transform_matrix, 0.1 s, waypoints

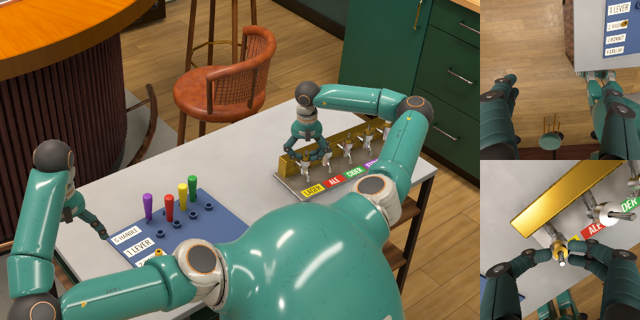R 501 -356 103, -1 -8 -100, -49 -87 8, 21, tips 0 -19 129, 12 19 131, -12 18 131. L 276 421 307, -1 -1 -100, 0 -100 1, 126, tips 0 75 145, 12 -74 147, -12 -74 147. Base. Camera -745 634 1335, 67 -41 -62, -50 -87 4
right matrix: 0.874 -0.486 -0.012 0.501 -0.485 -0.870 -0.082 -0.356 0.030 0.077 -0.997 0.103; gripper: 0.021; thumb: 0.000 -0.019 0.129; index: 0.012 0.019 0.131; middle: -0.012 0.018 0.131
left matrix: 1.000 0.001 -0.005 0.276 0.001 -1.000 -0.007 0.421 -0.005 0.007 -1.000 0.307; gripper: 0.126; thumb: 0.000 0.075 0.145; index: 0.012 -0.074 0.147; middle: -0.012 -0.074 0.147
base: 0.000 0.000 0.000

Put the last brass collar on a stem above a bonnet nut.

right matrix: 0.874 -0.487 -0.013 0.501 -0.486 -0.871 -0.078 -0.349 0.027 0.074 -0.997 0.139; gripper: 0.027; thumb: 0.000 -0.022 0.129; index: 0.012 0.022 0.130; middle: -0.012 0.021 0.130
left matrix: 1.000 0.000 0.000 0.277 0.000 -1.000 -0.001 0.421 0.000 0.001 -1.000 0.308
